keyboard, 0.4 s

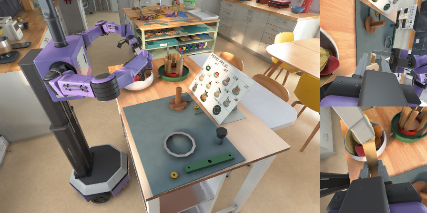R -113 551 1030, -12 71 70, 99 1 17, 26. L -125 499 1093, 48 66 -58, 12 -71 -70, 34. Base. Camera 1674, -1 64 77, 100 1 0

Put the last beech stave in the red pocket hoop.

R> x25 L> d2 f7 s7
